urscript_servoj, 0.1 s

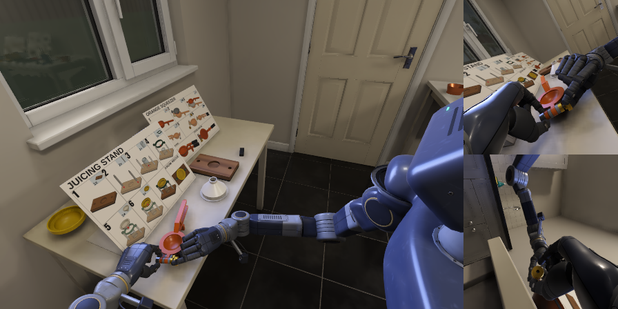R joints 31 30 -65 74 137 -47 -141, 521 84 43, 57 77 -29, -33 54 77, 17, tips 16 24 125, 15 69 125, 7 44 70, -10 41 61, -21 39 56. L joints 52 72 -90 74 136 -46 -67, 572 118 45, 12 -50 -86, -43 75 -50, 4, tips 16 -33 124, 16 -59 125, 7 -45 63, -10 -43 56, -22 -42 51. Torso joints 400. Base. Camera 162 287 671, 49 -66 -57, -81 -58 -3
servoj([0.5341, 0.5301, -1.1300, 1.2903, 2.3994, -0.8279, -2.4586]) # right
rq_move(209) # right
set_thumb([0.016, 0.024, 0.125]) # right
set_index([0.015, 0.069, 0.125]) # right
set_middle([0.007, 0.044, 0.070]) # right
set_ring([-0.010, 0.041, 0.061]) # right
set_little([-0.021, 0.039, 0.056]) # right
servoj([0.9047, 1.2523, -1.5719, 1.2910, 2.3675, -0.8043, -1.1650]) # left
rq_move(243) # left
set_thumb([0.016, -0.033, 0.124]) # left
set_index([0.016, -0.059, 0.125]) # left
set_middle([0.007, -0.045, 0.063]) # left
set_ring([-0.010, -0.043, 0.056]) # left
set_little([-0.022, -0.042, 0.051]) # left
set_torso([0.400])
set_base([0.000, 0.000, 0.0000])

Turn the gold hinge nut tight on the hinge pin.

servoj([0.6336, 0.6903, -1.3122, 1.4616, 2.1038, -0.6801, -2.2472]) # right
rq_move(208) # right
set_index([0.016, 0.069, 0.125]) # right
set_middle([0.007, 0.044, 0.072]) # right
set_ring([-0.010, 0.039, 0.064]) # right
set_little([-0.021, 0.039, 0.058]) # right
rq_move(255) # left
set_thumb([0.019, -0.061, 0.112]) # left
set_index([0.022, -0.030, 0.111]) # left
set_little([-0.022, -0.042, 0.050]) # left
